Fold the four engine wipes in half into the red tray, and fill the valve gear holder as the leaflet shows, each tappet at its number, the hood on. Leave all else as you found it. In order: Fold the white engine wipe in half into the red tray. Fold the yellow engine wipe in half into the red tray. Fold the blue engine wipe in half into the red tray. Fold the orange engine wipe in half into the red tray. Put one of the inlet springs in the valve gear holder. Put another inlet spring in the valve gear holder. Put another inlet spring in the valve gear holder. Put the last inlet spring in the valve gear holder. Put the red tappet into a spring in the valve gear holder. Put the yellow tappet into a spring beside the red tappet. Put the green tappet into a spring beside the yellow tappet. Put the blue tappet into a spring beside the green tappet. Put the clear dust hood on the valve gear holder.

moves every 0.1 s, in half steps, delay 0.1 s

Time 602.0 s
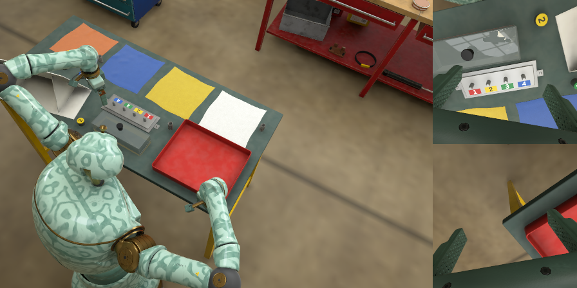C559 R519817361501600500439500579110e527757290 L400799481500600501440499580110e341731440

hold
B500498501
B502491505
B503482510
B505474515
R503500496 B507466519
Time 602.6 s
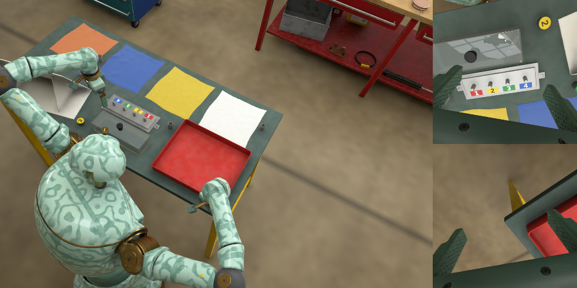C559 R523817360501600500437501578110e531757289 L401799477500600500438500579110e343731436

B508458523
B509452527
B511446531
B512441533
B513439534
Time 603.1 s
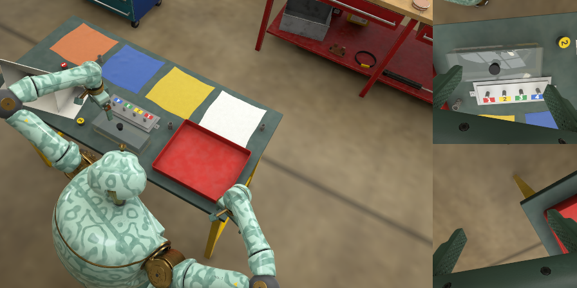C559 R541817355501600500430501571110e554757285 L408799459500600500431500572110e354731415

B513437536
B513434537
L501498497 B513435536
B513437536
B513439535
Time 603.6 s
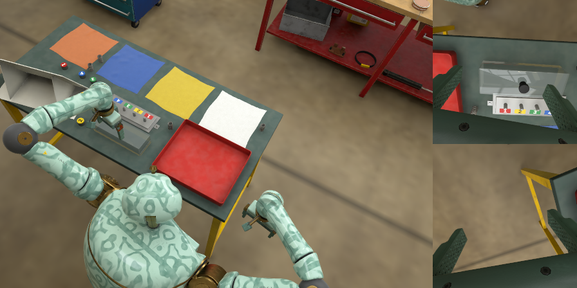C559 R568817351501600501420500561110e590757284 L422799436500600501421499562110e373731384

B512442533
B511447529
B509453526
B508459523
B506467519
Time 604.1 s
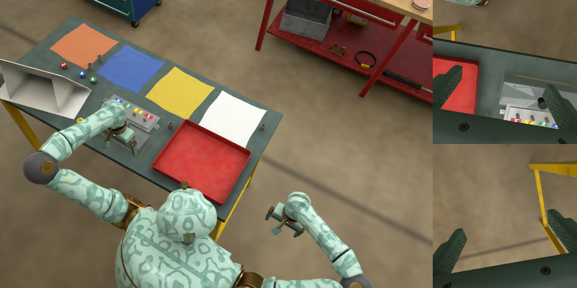C559 R590817351501600501414500551110e621757287 L435799418499600501415499552110e394731360

B505475514
B503483509
B501492504
B500497502
B500497503
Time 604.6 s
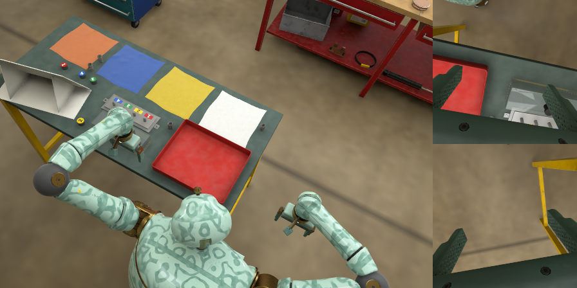C559 R597817351501600501412500548110e633757289 L440799412499600500413499549110e403731352

B500493507
B500489510
B500485512
B500482515
B501479519
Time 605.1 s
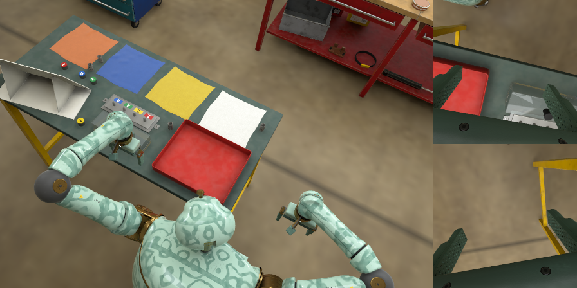C559 R600817352501600501411500545110e637757290 L441799408500600500411499546110e405731347

B501475522
B501471524
B500469526
B501466530
B501463532
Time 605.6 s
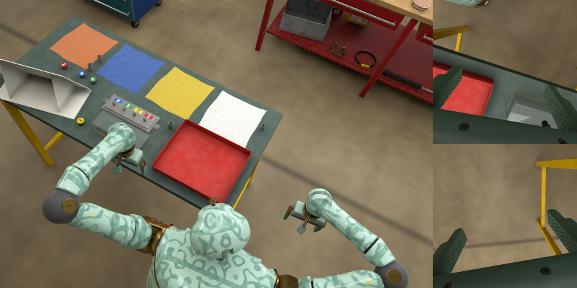C559 R608817355501600501407500536110e650757296 L444799395499600500407499538110e414731332

B501460535
B501457537
B502454539
B502452541
B502450544
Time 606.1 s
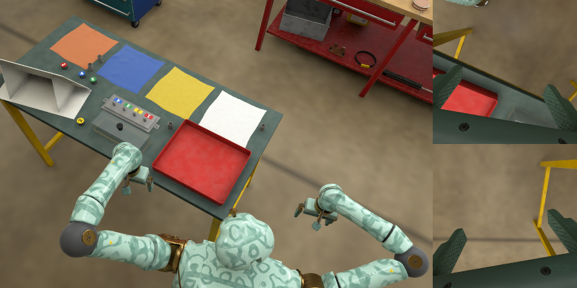C559 R620817360501600501403501523110e669757307 L452799377500600500403499524110e430731311

B502448545
B502446547
B503443549
B503442550
B503441551
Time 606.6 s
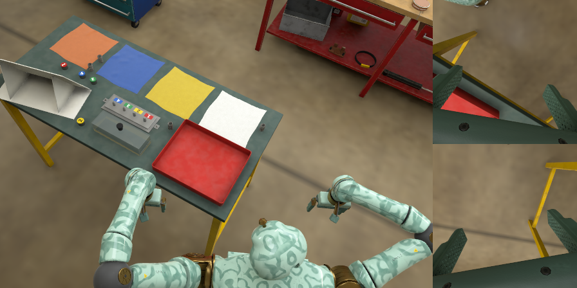C559 R634817369501600501400500505110e691757326 L465799356499600500400499506110e455731287

B503439552
B503438554
B503437555
B503436555
B503435555
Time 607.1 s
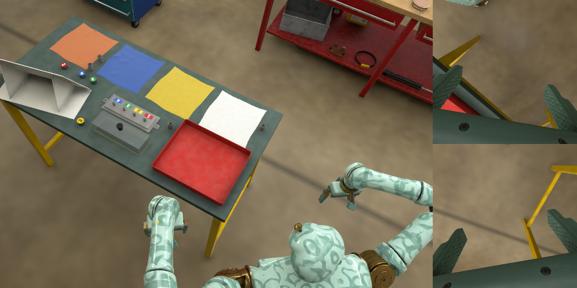C559 R647817382500600501401500484110e712757351 L485799335499600500401499486110e489731266

B503435556
B503435556
B504436556
B504436556
B503437555
